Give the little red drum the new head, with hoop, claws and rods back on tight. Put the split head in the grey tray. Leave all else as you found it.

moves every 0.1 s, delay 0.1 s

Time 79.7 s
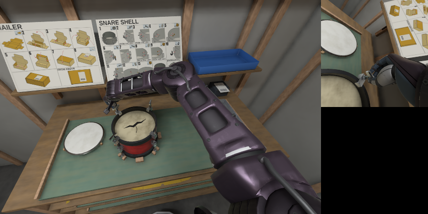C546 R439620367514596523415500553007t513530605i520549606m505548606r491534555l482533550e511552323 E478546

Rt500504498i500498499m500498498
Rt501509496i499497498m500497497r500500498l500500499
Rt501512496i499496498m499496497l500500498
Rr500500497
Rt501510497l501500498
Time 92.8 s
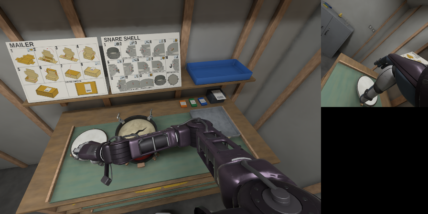C546 R429624301462591513411460521081t512490603i518586605m503589605r489590602l476588586e531600311 E478546

R525507523500528509500e520540455
R532510524500529507500e521534453
R539512524501529505500e521528453
R543513522502528503500e520523455
R545514519502526501500e518518458
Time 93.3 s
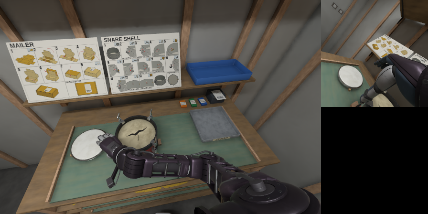C546 R443628314459585532438448559081t512490603i518586605m503589605r489590602l476588586e542620288 E478546

R544513515502524499500e516513462
R541511511502521498500e514509466
R536509508502518498500e512506472
R529507505502514498500e509504478
R521505503502510498500e506503484
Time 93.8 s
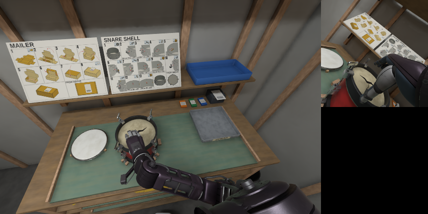C545 R466634322475584548465446577081t512490603i518586605m503589605r489590602l476588586e550626270 E478546

R513504501501506499500
hold
R500500500
hold
hold
hold
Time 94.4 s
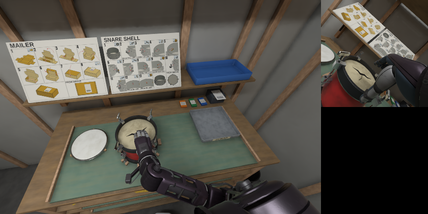C546 R473635323481584551472446579081t512490603i518586605m503589605r489590602l476588586e552626265 E478546

hold
hold
R499501500
R498501500
hold
R499500500
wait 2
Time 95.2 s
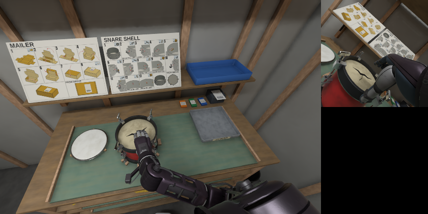C546 R473636323481584551472446579081t512490603i518586605m503589605r489590602l476588586e552626265 E478546

R499512500500501499500t500514501i500492500m500491500r500490500l500493504
R498523500t500516501i500490500m500488500r500488500l500491505
R498526500t500514501i500490500m500489500r500489500
R499520500501500500500t500511500i500491500m500489500r500489500l501490503
R499512500t500512500i500489500m500488500r500489500l501489502
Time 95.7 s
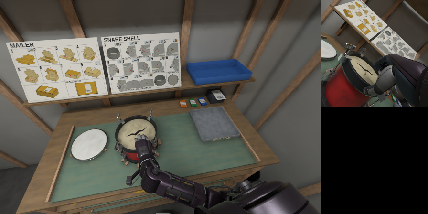C545 R473644323483584551473446579059t512505605i518576606m503578605r490578602l476579590e552627263 E478546

Rt500512500i500490500m500488500r500489500l500488501
Rt500511500i500490500m500488500r500489500l500488500
Rt500509500i500489500m500488500r500488500l500489500
Rt501509498i500493499m500497499r500492500l500494500
Rt500502500i500495500m500496500l500496500
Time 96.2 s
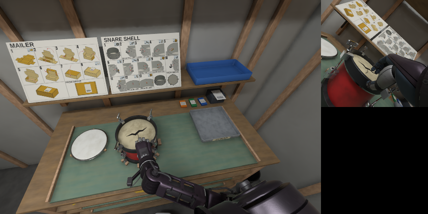C546 R473646323483584552473445579026t512521605i518559606m503559606r490560603l477560592e552627262 E478546

Rt501510497i499493498m500496499r500497500
Rt502522492i499486496m500491498
Rt500504499i500497499m500499499
Rt499491503i501505502m500501501
hold
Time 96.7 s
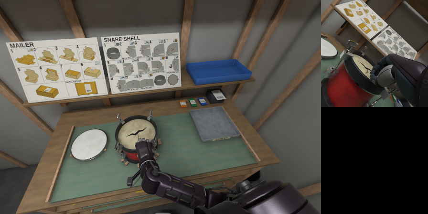C546 R473646323483584552473445579004t513535601i517549603m503554604r490556603l477558592e552627262 E478546

hold
hold
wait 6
R499501500
R499508500
R499515500
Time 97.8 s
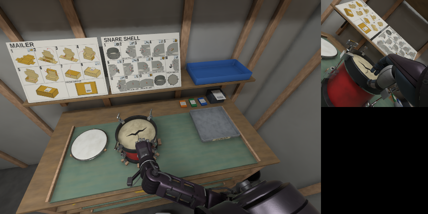C546 R473646323482584552473445579020t512523605i518555606m503556605r490556603l477558592e552627262 E478546

R499518499
R499515499e500500500
R499510500
hold
hold
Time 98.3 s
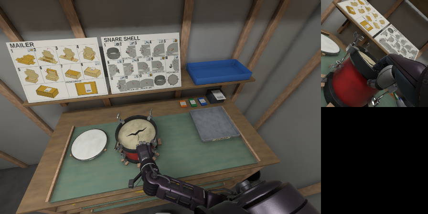C545 R473653323483584552473445579020t512523605i518555606m503556605r490556603l477558592e552627261 E478546

hold
hold
Rt500507500i500494500m500494500r500494500
hold
Ri500493500m500494500r500494499
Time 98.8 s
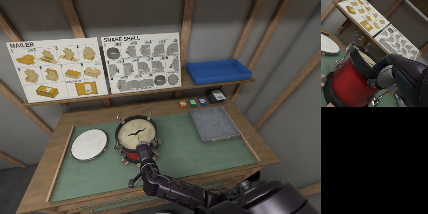C545 R473653324483584552473445579015t512526605i518553606m503553606r490553603l477558592e552627262 E478546

Ri500493500m500494500r500499499
Rt500501499i499498499m500494499
Rm500494499
Rt501510497i499491497m500498499r500499500
Rt503526490i499484495m501495497r500497499l500499500
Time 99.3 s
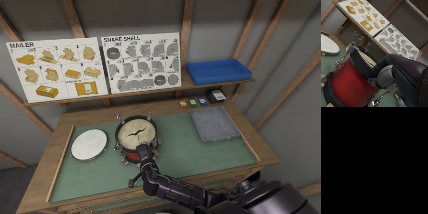C546 R473653324483584552473445579009t512527605i517549606m503546606r489552602l477558592e552627262 E478546

Rt506538479i499477490m501490494r501495498l500498500
Rt507541474i498475487m501488493r501494498l500497500
hold
Rt506539475l500496500
Ri498476488r500495498
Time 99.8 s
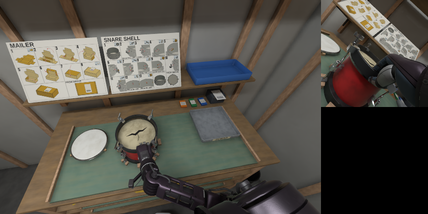C545 R473653323483584551472446579004t513531604i518547605m504546605r490550602l477557592e552627262 E478546

hold
hold
Rm500501499l500496499
Rm501509499
hold
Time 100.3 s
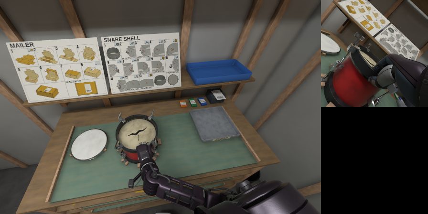C545 R473653323483584551472446580004t513531604i518547606m504547605r489550602l477557592e552627262 E478546

Rm502509499
R499500500m501510500
Rt505538476m500506501
hold
hold
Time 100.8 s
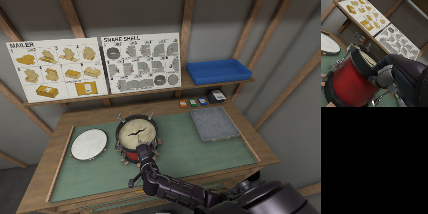C545 R473653323483584551472446580011t513531604i518548606m506561605r489550602l477557592e552627262 E478546

hold
R499497500502500501500
R499495500504500501500
R499492499505500502500
R499491499505500502500
hold
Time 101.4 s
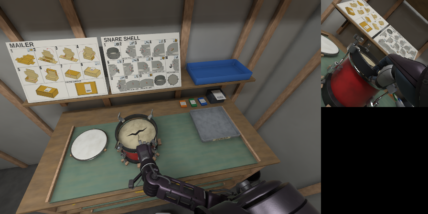C546 R473651323482582554473443578011t513531604i518548606m505561605r489551602l477555591e552627261 E478546

hold
Rl500498500
hold
hold
hold
